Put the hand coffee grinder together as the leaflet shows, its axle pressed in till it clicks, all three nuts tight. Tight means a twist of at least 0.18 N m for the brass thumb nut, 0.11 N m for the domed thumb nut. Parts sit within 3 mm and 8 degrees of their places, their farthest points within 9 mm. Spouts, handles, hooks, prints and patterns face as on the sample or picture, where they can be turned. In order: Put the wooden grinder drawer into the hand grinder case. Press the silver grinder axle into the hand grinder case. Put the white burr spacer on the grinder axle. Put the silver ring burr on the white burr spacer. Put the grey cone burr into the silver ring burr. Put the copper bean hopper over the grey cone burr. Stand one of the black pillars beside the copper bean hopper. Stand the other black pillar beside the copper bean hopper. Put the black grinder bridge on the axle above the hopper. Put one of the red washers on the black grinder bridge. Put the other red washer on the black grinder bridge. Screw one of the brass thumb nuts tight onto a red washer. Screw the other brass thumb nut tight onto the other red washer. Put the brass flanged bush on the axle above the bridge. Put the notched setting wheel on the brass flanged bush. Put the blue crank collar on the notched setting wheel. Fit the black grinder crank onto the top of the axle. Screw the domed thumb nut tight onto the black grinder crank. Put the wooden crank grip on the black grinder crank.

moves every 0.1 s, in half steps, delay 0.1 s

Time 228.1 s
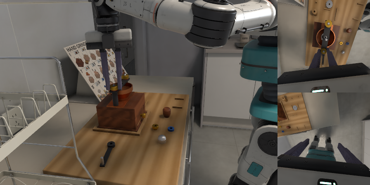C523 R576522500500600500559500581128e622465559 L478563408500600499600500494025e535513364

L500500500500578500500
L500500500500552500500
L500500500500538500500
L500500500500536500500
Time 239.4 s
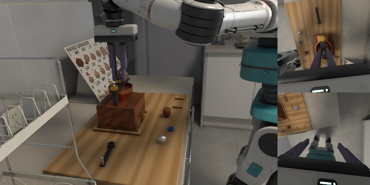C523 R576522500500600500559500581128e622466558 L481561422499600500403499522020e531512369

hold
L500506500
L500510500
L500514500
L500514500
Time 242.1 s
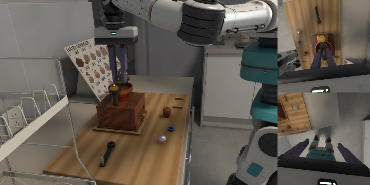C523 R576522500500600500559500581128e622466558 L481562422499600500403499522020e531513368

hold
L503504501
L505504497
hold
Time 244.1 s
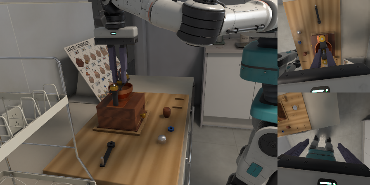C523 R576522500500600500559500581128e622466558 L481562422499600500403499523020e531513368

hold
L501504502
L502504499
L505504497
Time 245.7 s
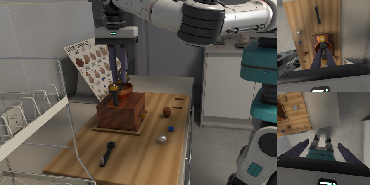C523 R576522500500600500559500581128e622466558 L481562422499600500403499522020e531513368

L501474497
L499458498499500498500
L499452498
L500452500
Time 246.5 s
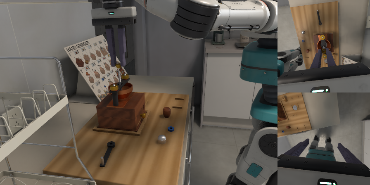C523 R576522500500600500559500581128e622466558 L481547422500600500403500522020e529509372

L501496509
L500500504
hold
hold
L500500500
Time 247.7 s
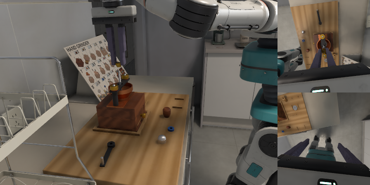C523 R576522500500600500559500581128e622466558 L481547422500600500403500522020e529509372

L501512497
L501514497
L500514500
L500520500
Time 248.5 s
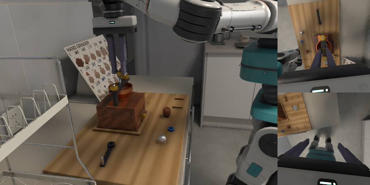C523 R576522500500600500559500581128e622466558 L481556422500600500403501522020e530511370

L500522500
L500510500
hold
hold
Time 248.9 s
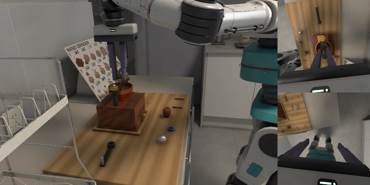C523 R576522500500600500559500581128e622466558 L481560422500600500402500522020e531512369

L501504497
L500504496
L500502500
L502502503
L503502501500500500500
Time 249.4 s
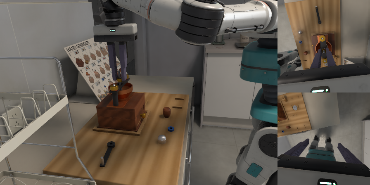C523 R576522500500600500559500581128e622466558 L481560422500600500403500522020e531512369

L503502498
L499500498
L494500499
L497502499
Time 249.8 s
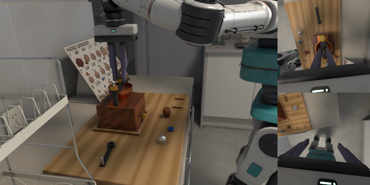C523 R576522500500600500559500581128e622466558 L481560422500600500403500522020e531512369

L502502499
hold
hold
hold
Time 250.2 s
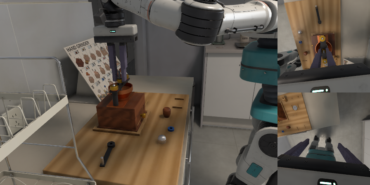C523 R576522500500600500559500581128e622466558 L481561422500600500403500522020e531512369

L500504500
L501510502
L501514502
L500514500
L500512500
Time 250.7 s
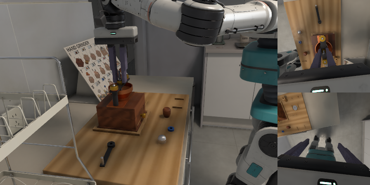C523 R576522500500600500559500581128e622466558 L481562422500600500403500522020e531513369

hold
hold
L499508498
L500504496
L500502500
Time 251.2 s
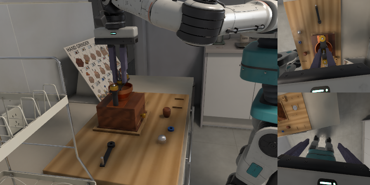C523 R576522500500600500559500581128e622466558 L481562422500600500403500522020e531513368

L499502503
L501502502
L503502498
L500502500
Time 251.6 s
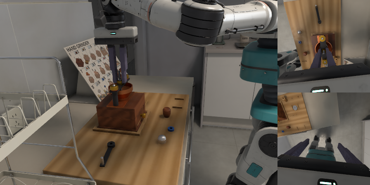C523 R576522500500600500559500581128e622466558 L481562422500600500403500522020e531513369

L496504500
L496508500
L500510500
L502512499
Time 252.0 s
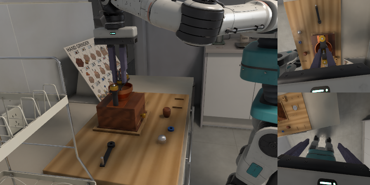C523 R576522500500600500559500581128e622466558 L481562422500600500403500522020e531513369

hold
hold
L500508496
L499504494
hold
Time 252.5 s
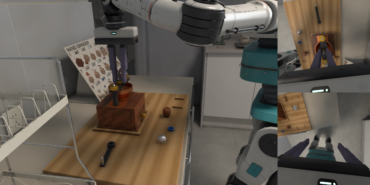C523 R576522500500600500559500581128e622466558 L481562422500600500403499523020e531513368

L500502496
L500502500
L500502504
hold
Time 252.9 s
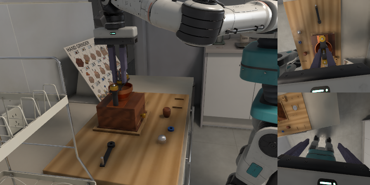C523 R576522500500600500559500581128e622466558 L481562422500600500403500522020e531513368

hold
L503502501
L503502498
L503502498
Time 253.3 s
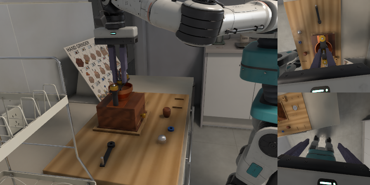C523 R576522500500600500559500581128e622466558 L481562422500600500403500522020e531513369

hold
L497502499
L494502501
hold
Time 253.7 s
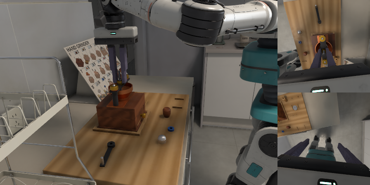C523 R576522500500600500559500581128e622466558 L481562422500600500403500522020e531513368

L496504500
L497508499
L500510500
L502512499
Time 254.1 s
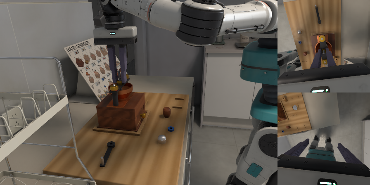C523 R576522500500600500559500581128e622466558 L481562422500600500403500522020e531513369

hold
hold
L500508496
L499504494
hold
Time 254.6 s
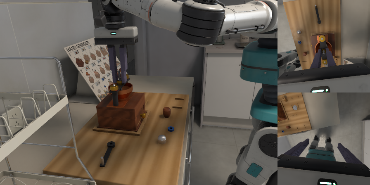C523 R576522500500600500559500581128e622466558 L481562422500600500403499523020e531513368

hold
L500504500
L501504502
L502502503
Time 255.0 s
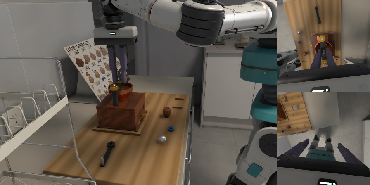C523 R576522500500600500559500581128e622466558 L481562422500600500403500522020e531513369

hold
L502502499
L503502498
hold
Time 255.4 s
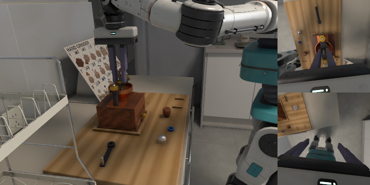C523 R576522500500600500559500581128e622466558 L481562422500600500403500522020e531513369

hold
L497502499
L494502499
L493502500
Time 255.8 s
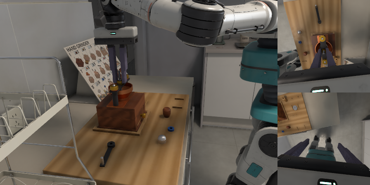C523 R576522500500600500559500581128e622466558 L481562422500600500403500522020e531513369

L496504500
L497508499
L499510498
L499512498
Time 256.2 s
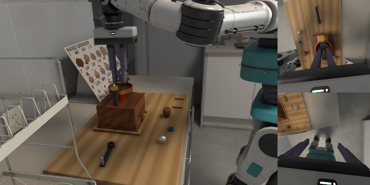C523 R576522500500600500559500581128e622466558 L481562422500600500403500522020e531513369

hold
hold
L499502498
L499492498
L499474498
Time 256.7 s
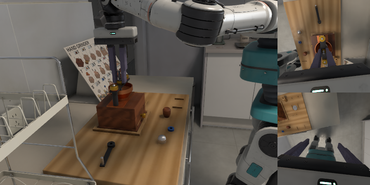C523 R576522500500600500559500581128e622466558 L481562422500600500403500523020e531513369

L500456500
L500450500
L500452500
L500458500e493482511
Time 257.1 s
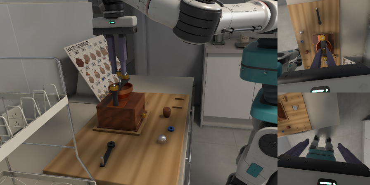C523 R576522500500600500559500581128e622466558 L481553422500600500403500522020e530512370

L501462502
L503476508
L504490514
L502496511
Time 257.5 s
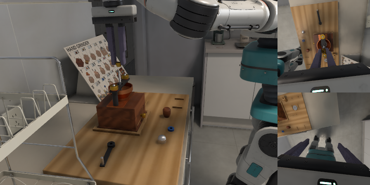C523 R576522500500600500559500581128e622466558 L482547422500600500403500522020e529509372

hold
hold
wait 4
L500504496
L497506492
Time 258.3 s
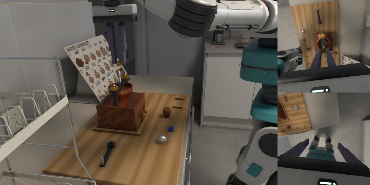C523 R576522500500600500559500581128e622466558 L482546424500600500403500522020e528509373

L498506489
L499506491
L499508494
L499512498
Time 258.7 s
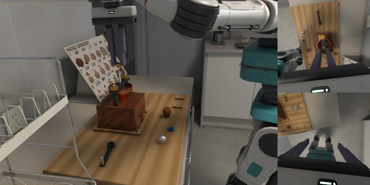C523 R576522500500600500559500581128e622466558 L481548422500600500403500522020e529509372

L500514500
L500514500
L500520500
L500528500
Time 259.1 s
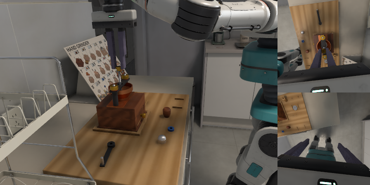C523 R576522500500600500559500581128e622466558 L481550422500600500403500522020e530510371

L500536500
L500540500
L500534500
L500522500
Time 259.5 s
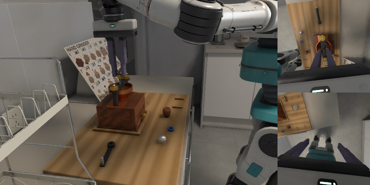C523 R576522500500600500559500581128e622466558 L481558422500600500403500522020e531512369

hold
hold
hold
L500506496
L500504496
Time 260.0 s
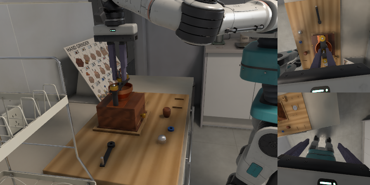C523 R576522500500600500559500581128e622466558 L481560422500600500403500522020e531512369

L500504500
L499504503
L503504501
L503504498
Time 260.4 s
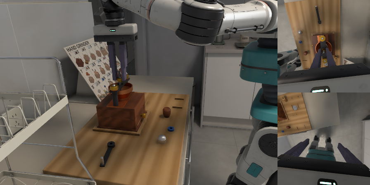C523 R576522500500600500559500581128e622466558 L481560422500600500403500522020e531512369

L499504498
L494504499
L497506499
hold
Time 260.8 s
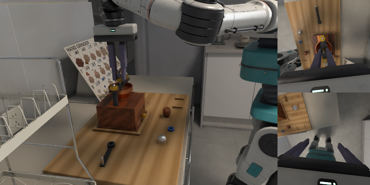C523 R576522500500600500559500581128e622466558 L481560422500600500403500522020e531512369

hold
L500506496
L499504494
hold
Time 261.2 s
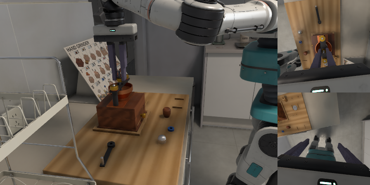C523 R576522500500600500559500581128e622466558 L481560422500600501403500522020e531512369

hold
L500504500
L502504503
hold
hold
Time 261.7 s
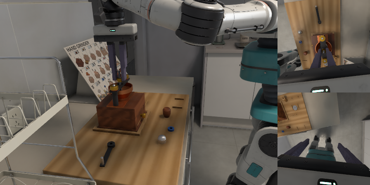C523 R576522500500600500559500581128e622466558 L481560422500600500402500522020e531512369

L502500499
L502500496
L502500496
hold
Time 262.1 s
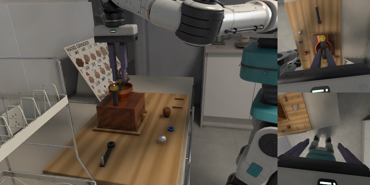C523 R576522500500600500559500581128e622466558 L481561422500600500403500522020e531512369

L499500498
L494500499
hold
hold
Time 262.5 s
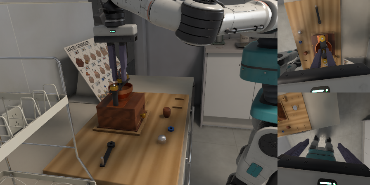C523 R576522500500600500559500581128e622466558 L481561422501600500403500523020e531512369

L499500498
L501502497
hold
hold
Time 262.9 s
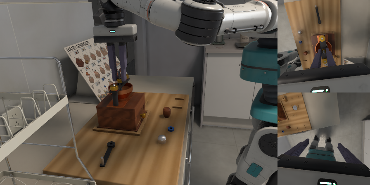C523 R576522500500600500559500581128e622466558 L481561422500600500403500522020e531512369

hold
L500506500
L500512500
L500514500
L502512499
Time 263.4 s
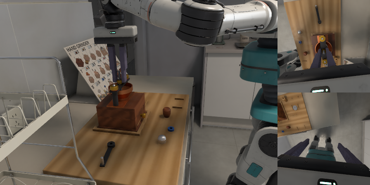C523 R576522500500600500559500581128e622466558 L481562422500600500403500522020e531513369

L502512499
hold
hold
L501508497
L500506496
